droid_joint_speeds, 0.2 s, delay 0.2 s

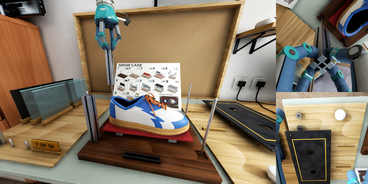R joints 97 91 -76 124 111 -90 7, 363 -333 263, 1 -1 -100, 68 73 0, 126, tips 0 -71 123, 96 0 108, 0 71 123, -96 0 109. L joints 107 50 -80 71 -71 100 -43, 539 212 324, 0 1 -100, 4 -100 -1, 17, tips 0 15 121, 15 0 121, 0 -15 121, -15 0 121. Torso joints 387. Base. Head 12 17. Camera 169 19 264, 94 19 -30, 20 -98 0

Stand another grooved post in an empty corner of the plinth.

[0.00, 0.00, 0.00, 0.00, 0.00, 0.00, 0.00, 0.00, 0.000, 0.000, 0.000, 0.000, 0.000, 0.000, 0.000, 0.000, 0.000, 0.000, 0.000, 0.000, -0.20, 0.05, -0.03, 0.24, -0.09, -0.22, 0.09, 0.98, 0.000, 0.000, 0.000, 0.000, 0.000, 0.000, 0.000, 0.000, 0.000, 0.000, 0.000, 0.000, 0.000, 0.000, 0.000, 0.00, 0.00, 0.00]
